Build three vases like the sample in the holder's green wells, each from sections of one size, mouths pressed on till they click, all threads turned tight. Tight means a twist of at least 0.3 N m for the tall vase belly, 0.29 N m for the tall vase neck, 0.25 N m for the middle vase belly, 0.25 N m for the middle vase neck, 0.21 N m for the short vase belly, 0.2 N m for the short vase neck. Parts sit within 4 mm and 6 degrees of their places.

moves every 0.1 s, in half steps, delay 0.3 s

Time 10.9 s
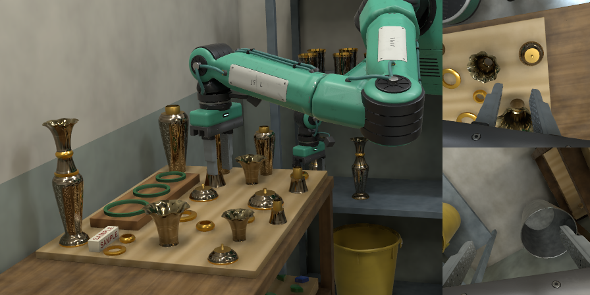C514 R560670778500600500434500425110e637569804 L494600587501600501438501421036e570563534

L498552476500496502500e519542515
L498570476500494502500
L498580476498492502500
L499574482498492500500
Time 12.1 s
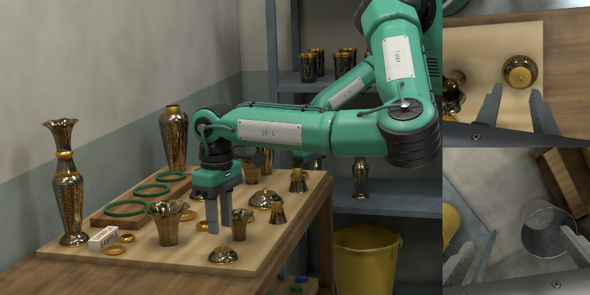C514 R560670778500600500434500425110e637569804 L493629578499600500445500416036e577573538

hold
L504496499
L506496499
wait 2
L502496502
hold
Le492482491
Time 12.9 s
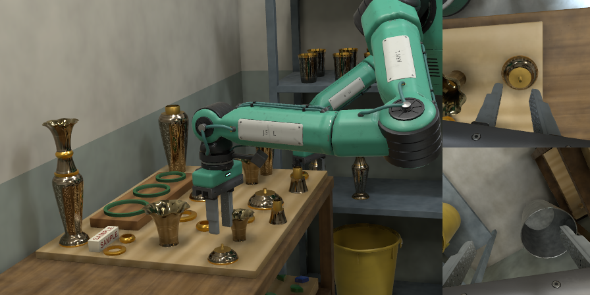C514 R560670778500600500434500425110e637569804 L493628578499600500445500416036e578573538

Le486456480
Le481436475
L504498499e478432478
Le476432480
Le479446486
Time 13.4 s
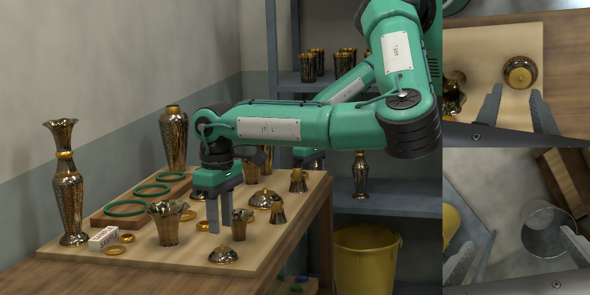C514 R559670778500600500434500425110e637569804 L493628578499600500445500416036e576565534

hold
hold
hold
L503506495
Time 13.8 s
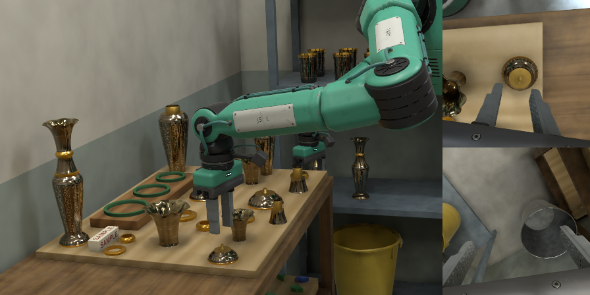C514 R559670778500600500434500425110e637570804 L493628578499600500445500416036e572555531

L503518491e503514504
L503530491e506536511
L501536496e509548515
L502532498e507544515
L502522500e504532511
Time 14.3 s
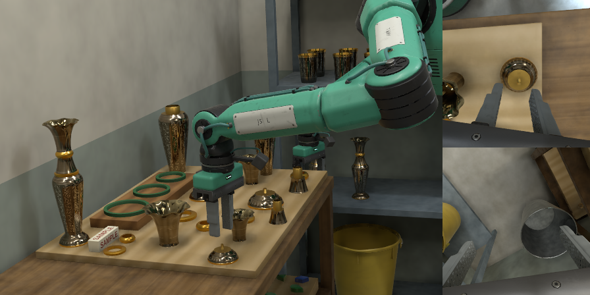C514 R560670778500600500434500425110e637569804 L493631577499600500445500417036e574558532

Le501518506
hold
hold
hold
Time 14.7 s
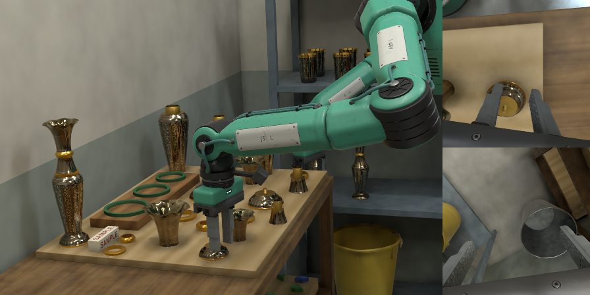C514 R559670778500600500434500425110e637569804 L493637577499600500445500416036e575565534

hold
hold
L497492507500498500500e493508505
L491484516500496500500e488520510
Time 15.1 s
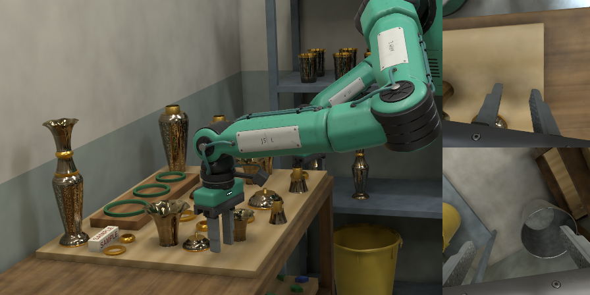C514 R560670778500600500434500425110e637570804 L493638577499600500445500416036e575566534

L479474528500494500500e478540522
L467468543500490500500e465556533
L457464553500486500500e445538530
L453466557500484500500
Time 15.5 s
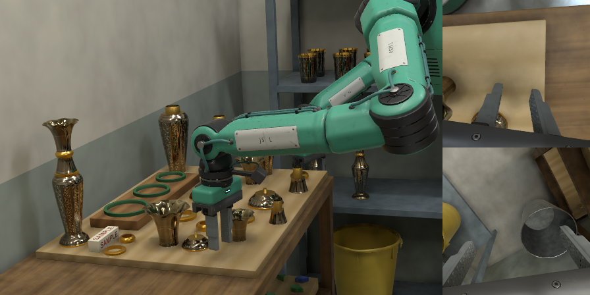C514 R560670778500600500434500425110e637570804 L491636579499600500447500415036e573570537

L459476554500486500500
L469490544500488500500e441482509
L481504528e460482503
L492514512e480494504
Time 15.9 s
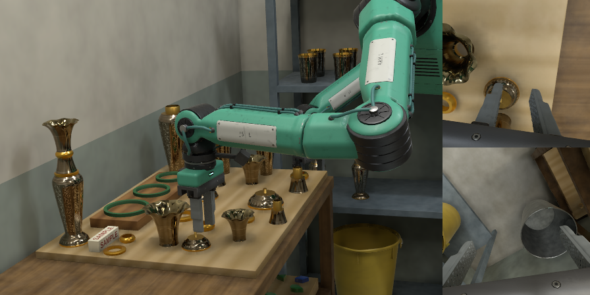C514 R559670778500600500434500425110e637569804 L482629590499600500456500410036e561575542

L499512504502498502500e492500503
L502502502e496500503
L504498499500500500500e498502502
hold
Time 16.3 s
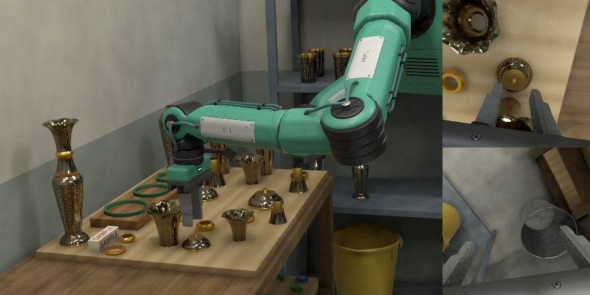C514 R559670778500600500434500425110e637569804 L478631595499600500460500409036e555573543

hold
hold
Le488472490
Le478446482
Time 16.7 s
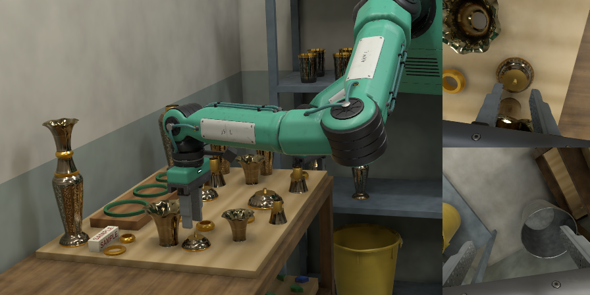C514 R560670778500600500434500425110e637569804 L478631595499600500460500408036e555573543

Le474434480
Le475436484
Le474438489
L504498499e474440492
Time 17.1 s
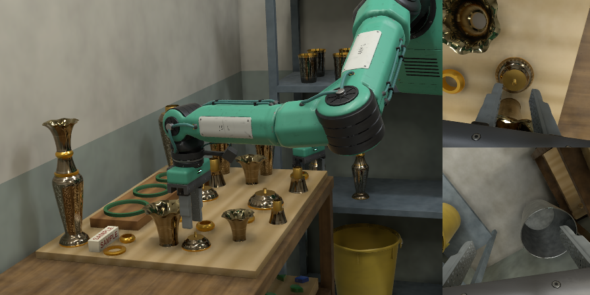C514 R559670778500600500434500425110e637570804 L477631595499600500460500408036e552564540

Le477444494
Le473446499
L504498501e482462499
Le488482502
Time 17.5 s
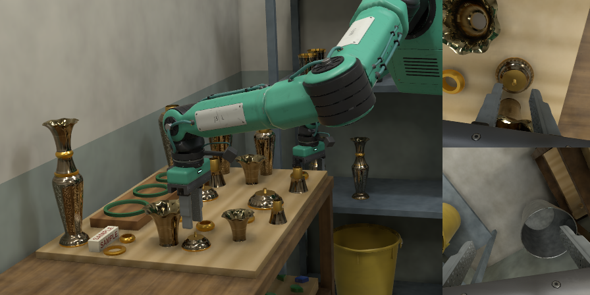C514 R559670778500600500434500425110e637569804 L477631595499600500460500408036e548551538

hold
hold
hold
L504504501
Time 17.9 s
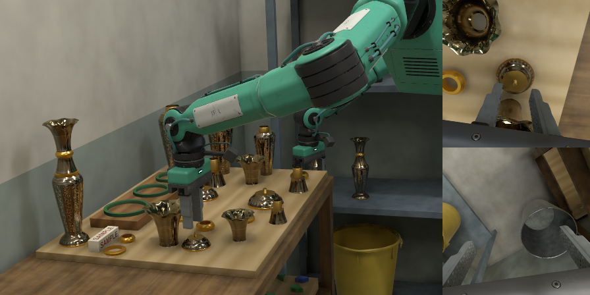C514 R559670778500600500434500425110e637569804 L478631596499600500460500408036e546547537

L504512501e497514505
L504520501e499524506
L504526501e501528506
L504522501e501526506
L502516502e499522506
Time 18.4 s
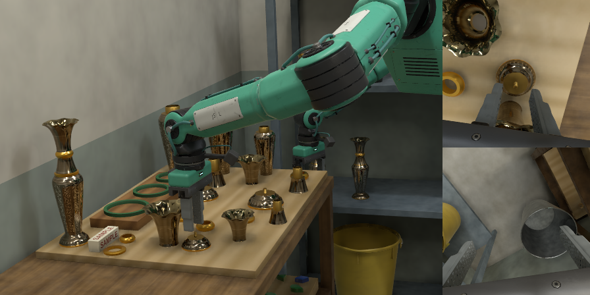C514 R560670778500600500434500425110e637569804 L478634596499600500460500408036e546549538

hold
hold
L504498499
hold
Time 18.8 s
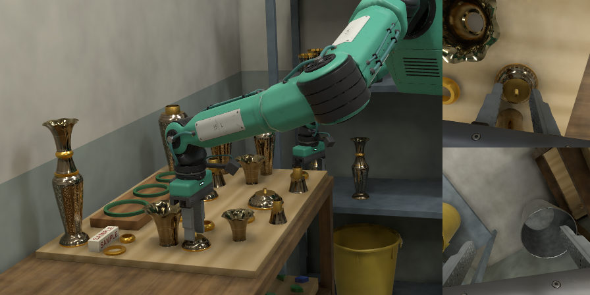C514 R559670778500600500434500425110e637569804 L478638596499600500460500408036e547553539

hold
hold
L502498502500500500464
hold
L502496500
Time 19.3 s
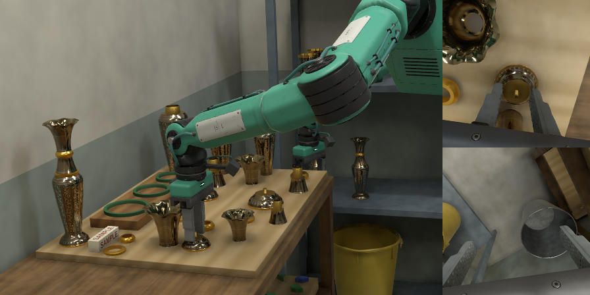C514 R560670778500600500434500425110e637569804 L478638596499600500460500408036e547554539

hold
hold
hold
Le502510502
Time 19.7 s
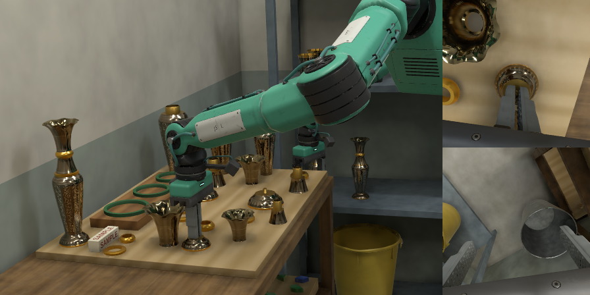C514 R559670778500600500434500425110e637569804 L478638596499600500460500408005e547554539

Le511530504
Le518546507
Le520552511
Le519552513
L500496502e519552515
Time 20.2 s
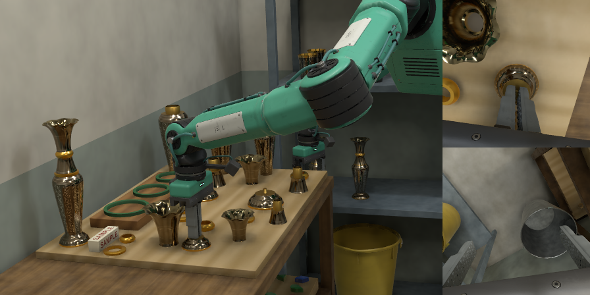C514 R559670778500600500434500425110e637570804 L478638596499600500460500408005e549559539

L500486502e517548515
L502472502e510526508
L507460507
L513450516
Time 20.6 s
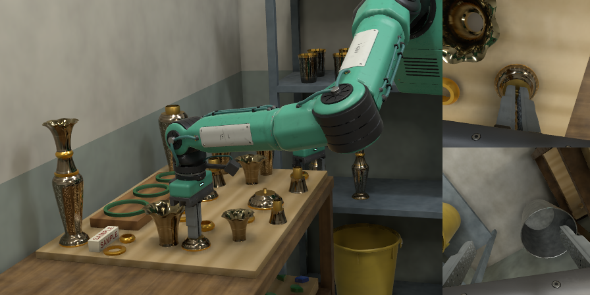C514 R560670778500600500434500425110e637569804 L478638596499600500460500408005e554570542

L526452540500502500500
L537458567
L538470585500504500500
L533478594500504500500
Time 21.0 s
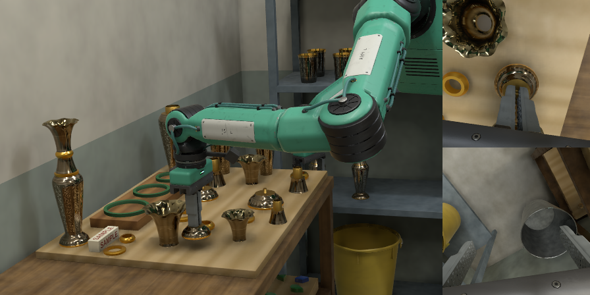C514 R560670778500600500434500425110e637569804 L480629599499600500460500408005e554570542

L528484601500504500500
L523488604502506500500e419474533
L516490599e418474539
L508492590502504500500e423486547
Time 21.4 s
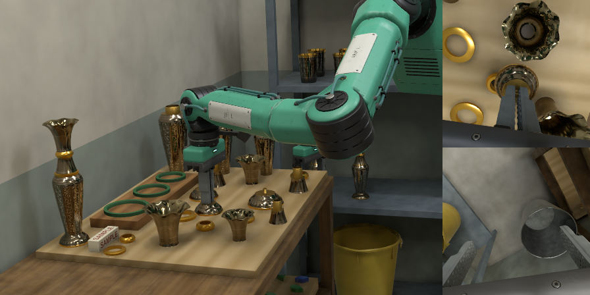C514 R560670778500600500434500425110e637569804 L487624617499600499458499409005e544569546

L504492587502504500500e430500553
L499494584502504500500
L495494584502504500500
L490496591502504500500
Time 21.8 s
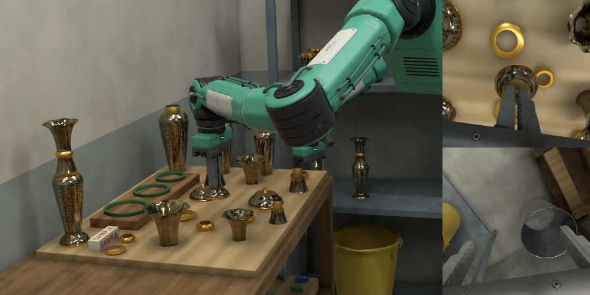C514 R559670778500600500434500425110e637569804 L489623637499600499454499411005e528565555

L483496599500504502500
L476496602500506502500
L472496601
L467498597502504502500
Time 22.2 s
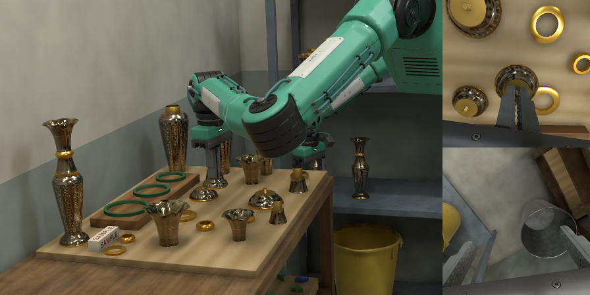C514 R559670777500600500434500425110e637569804 L487622656500600500452500412005e520579573

L462500594500506502500e459510599
R502498500 L454500594500506502500e457498597
L449500589e467498597
L444504583502504500500
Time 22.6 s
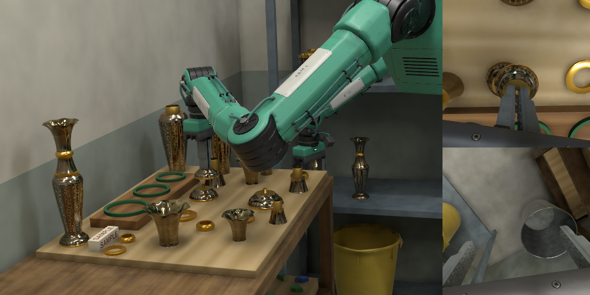C514 R559670778500600500434500425110e637569804 L481622675499600500450500414005e515586590

L439504578500506502500
L439508568500504502500
L443510557
L458514536
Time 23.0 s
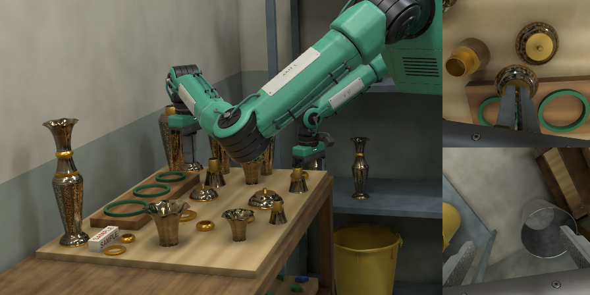C514 R559670778500600500434500425110e637569804 L468623696500600500446500416005e506585616

L473514519
L489510504
hold
L502498498
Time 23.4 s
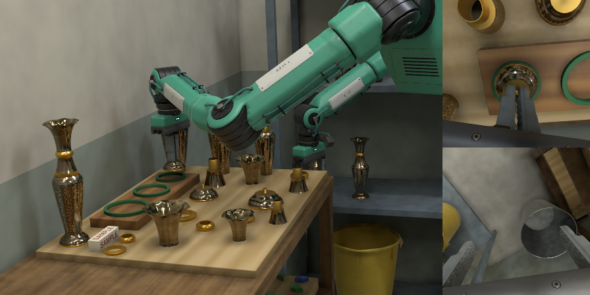C514 R559670778500600500434500425110e637569804 L457626707500600500445499417005e504584628

hold
hold
hold
L502496500500502500500e492490501
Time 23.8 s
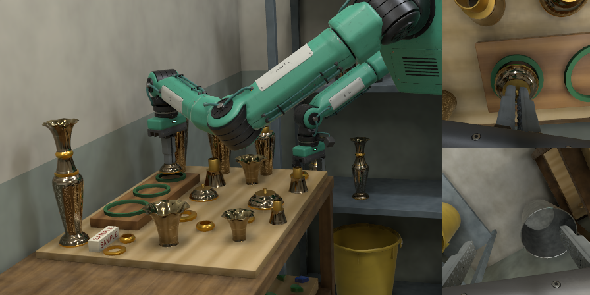C514 R559670778500600500434500425110e637569804 L456627708499600500445499417005e504584628

Le480470491
L502496500e473454487
L504498499e471446487
Le472446489
L504498497e474448492
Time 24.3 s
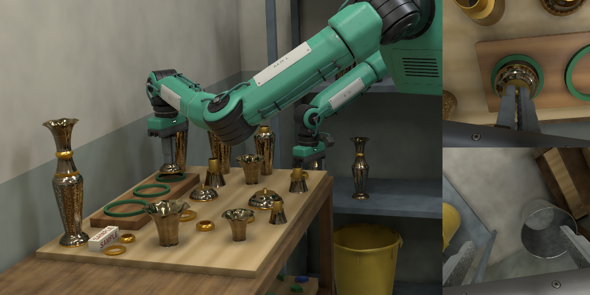C514 R559670778500600500434500425110e637569804 L456627708499600500444499417005e501578626

Le477448496
L504496499e478446500
Le480448504
L504498499e483448505
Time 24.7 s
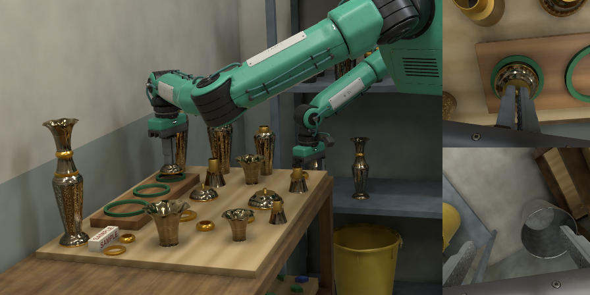C514 R559670778500600500434500425110e637569804 L456627708499600500444499417005e495567623

Le484448511
L504496497500500498500e484450515
L504496499e487448517
Le490456514
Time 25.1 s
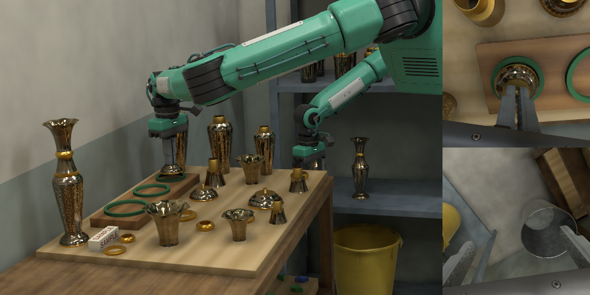C514 R559670778500600500434500425110e637569804 L456627708499600500445499417005e492555622

L502496500
hold
hold
hold
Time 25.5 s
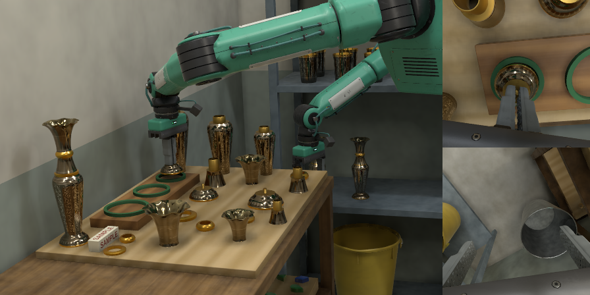C514 R559670778500600500434500425110e637569804 L456627708499600500444500417005e489547624

L502498500
L498502500
L496504501
L496506501
L500508500
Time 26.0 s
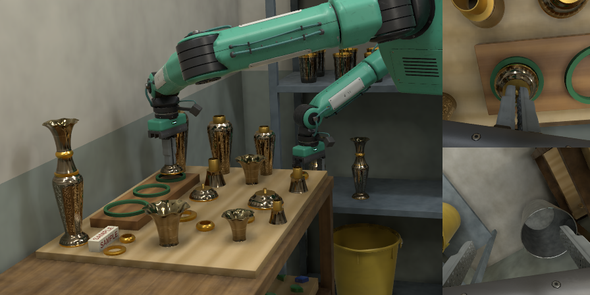C514 R559670778500600500434500425110e637569804 L456628708499600500444500417005e489547624

L502508500
L504508499
L504508499
L502508500
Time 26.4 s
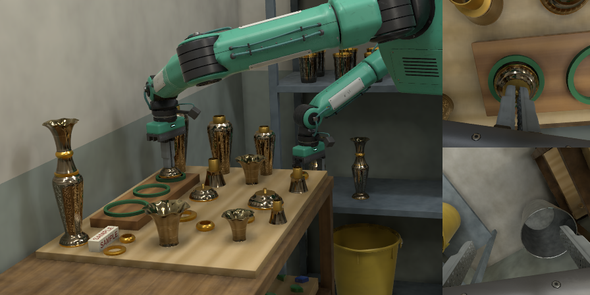C514 R559670778500600500434500425110e637569804 L455630708499600500444500417005e490548625

L502508500
L502508500
L502496500
hold
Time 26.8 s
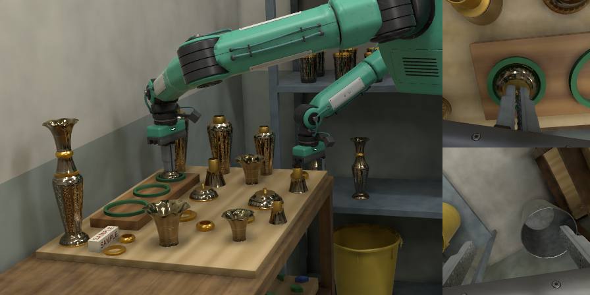C514 R559670778500600500434500425110e637569804 L455632708499600500444500417005e490549626

hold
hold
hold
hold
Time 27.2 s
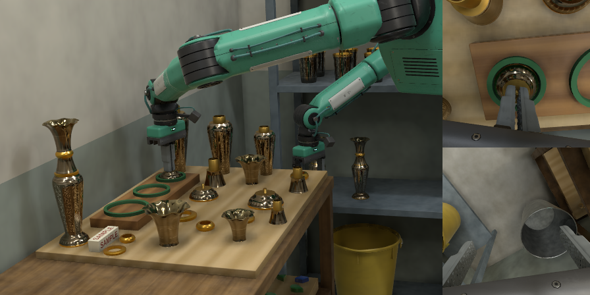C514 R559670778500600500434500425110e637569804 L455632708499600500444500417005e490549626

L504492497
L504488497
L502482500
L502480500
L502482500
L502484502
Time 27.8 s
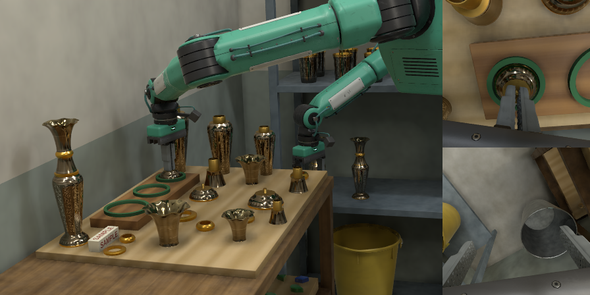C514 R559670778500600500434500425110e637569804 L455631708499600500444500417005e490548625

hold
hold
hold
hold
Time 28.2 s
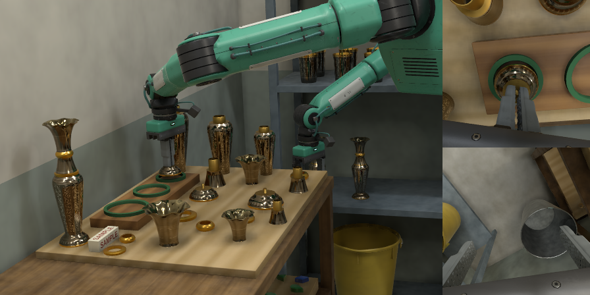C514 R559670778500600500434500425110e637569804 L455628708499600500444500417005e490547624

L504502499
L504506499
L504508499
L502508500
L502508500
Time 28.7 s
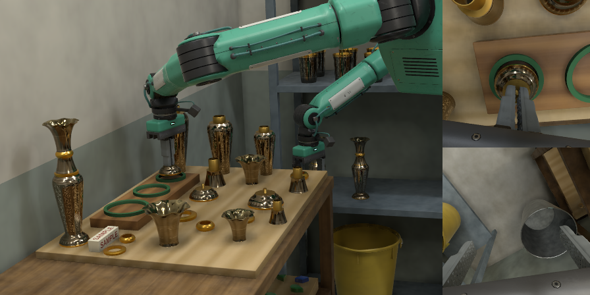C514 R559670778500600500434500425110e637569804 L455629708499600500444500417005e490548625

L502508500
L502508500
L504508497
L504508497
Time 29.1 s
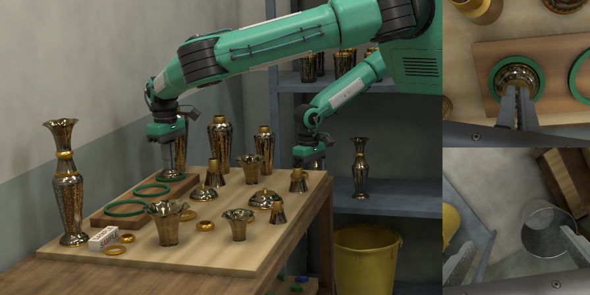C514 R559670778500600500434500425110e637569804 L455631708499600500444500417005e490549625

L502496500
hold
hold
hold
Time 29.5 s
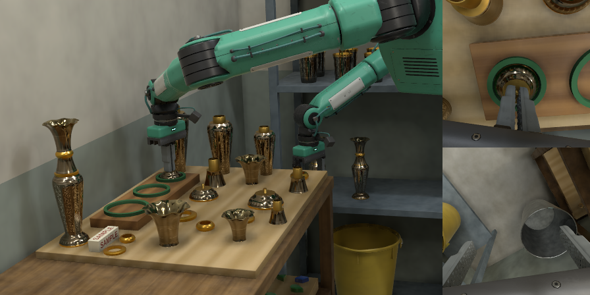C514 R560670778500600500434500425110e637569804 L455632708499600500444500417005e490550625

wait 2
L504492497
L504488497
L502484500
L502484500
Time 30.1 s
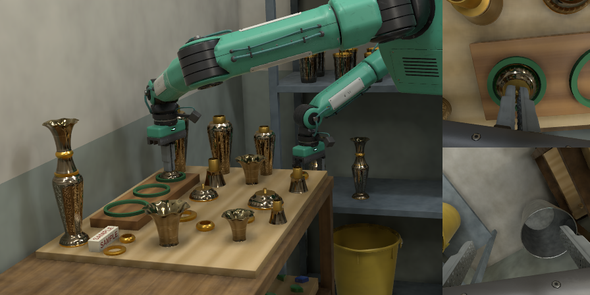C514 R559670778500600500434500425110e637569804 L455632708499600500444500417005e490550625

L502484500
L502486500
hold
hold
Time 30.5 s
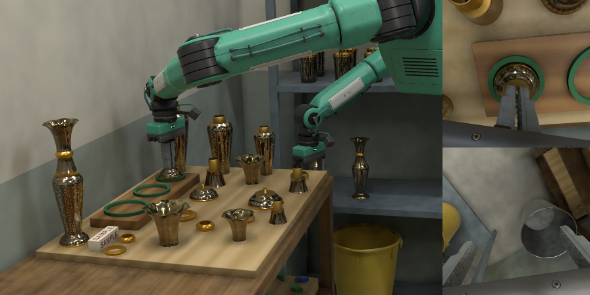C514 R559670778500600500434500425110e637569804 L455629708499600500444500417005e490548624

L504496501
hold
hold
hold
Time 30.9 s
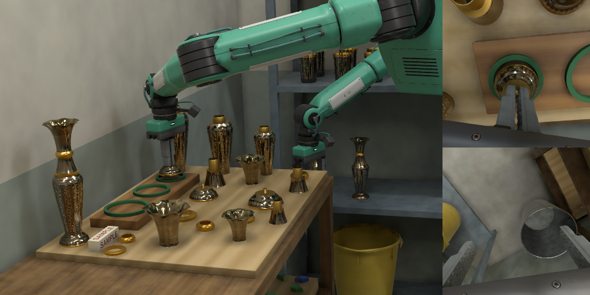C514 R559670778500600500434500425110e637569804 L455628708499600500444500417005e490548624

L502498498
L502502498
L504504497
L504506499
L504508499
L502510500
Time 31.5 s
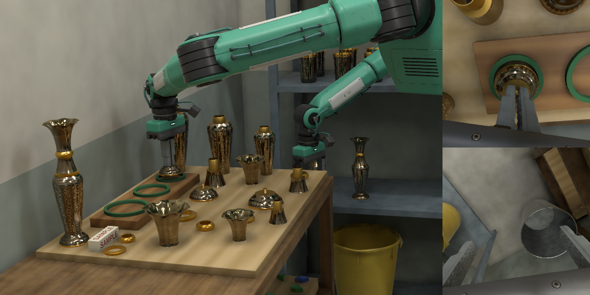C514 R559670778500600500434500425110e637569804 L455628708499600500444500417005e490548624

L502510500
L502508500
L502508500
L502496500
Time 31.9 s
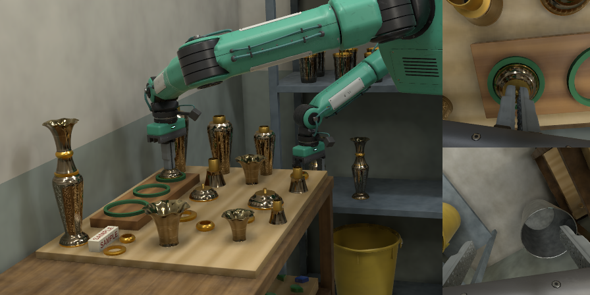C514 R559670778500600500434500425110e637569804 L455631708499600500444500417005e490550625

hold
hold
hold
hold
